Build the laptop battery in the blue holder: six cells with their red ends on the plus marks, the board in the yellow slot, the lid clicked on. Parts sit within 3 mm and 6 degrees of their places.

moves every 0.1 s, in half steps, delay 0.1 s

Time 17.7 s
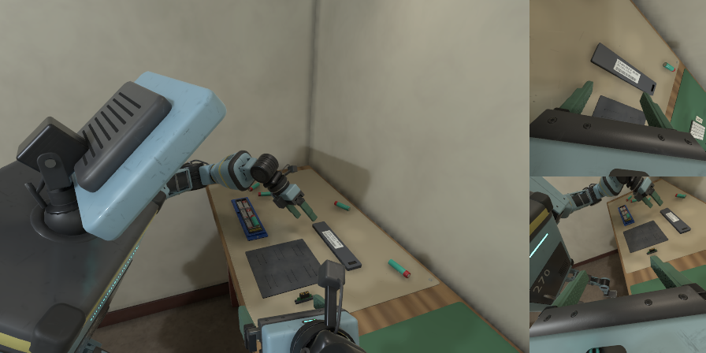C526 R504595331474549583596510524110e475617244 L531635450562578492544457421084e434617486

L607502455511486508500
L607508448523488516500
L601512446532492520500
L596512443538498519500
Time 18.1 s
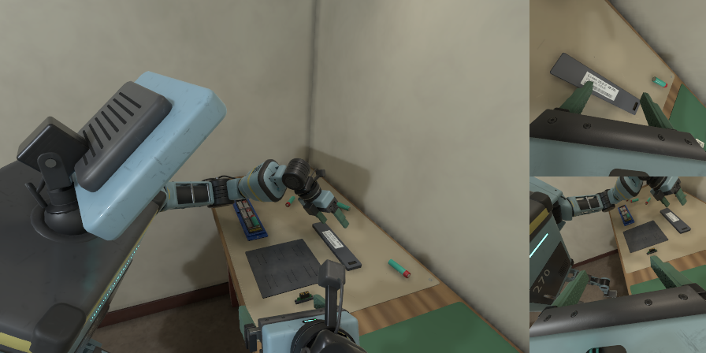C526 R504595331474549583596510524110e475617244 L555636440557582505554466423084e461623468

L590512438540504516500
L588512430537508506500
L589514426529510496500
L582520425522512489500
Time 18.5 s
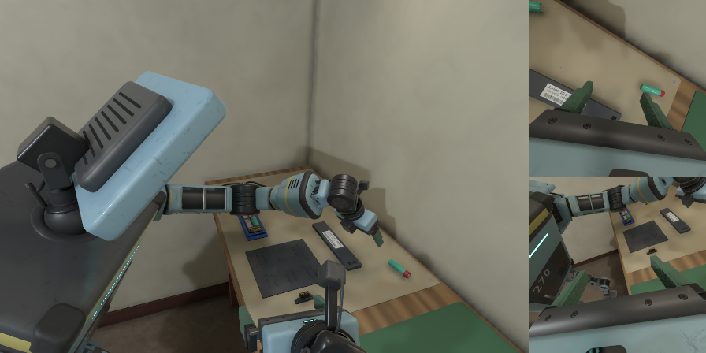C526 R504595331474549583596510524110e475617244 L576638425548584527555495417084e483615442

L568528435514512483500
L546536452507510483500
L526536470504508488500
L509524487
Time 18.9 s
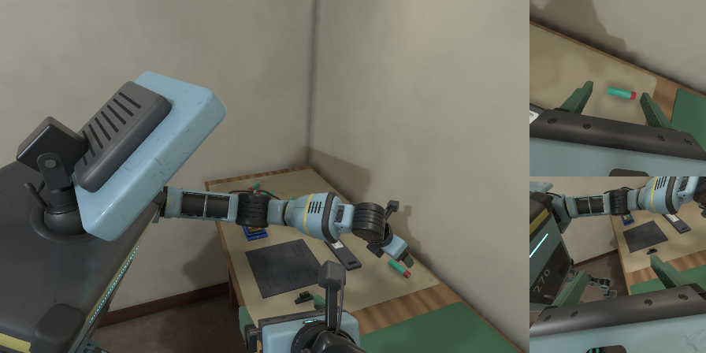C526 R504595331474549583596510524110e475617244 L590643411558575533549501413084e489613425

hold
hold
hold
L502502501
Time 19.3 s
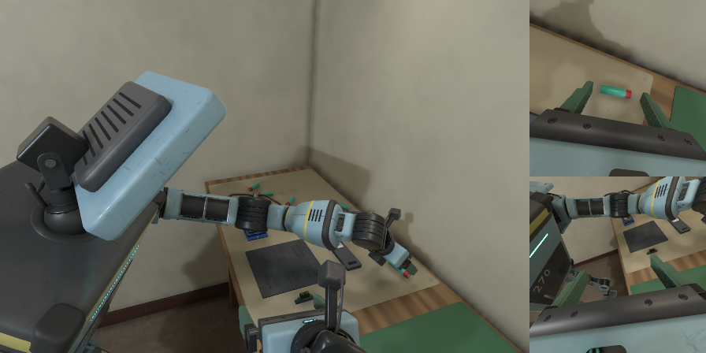C526 R504595331474549583596510524110e475617244 L591645409560573532547500412084e489614423

hold
L500500500
hold
L500506500498500499500
L502520501
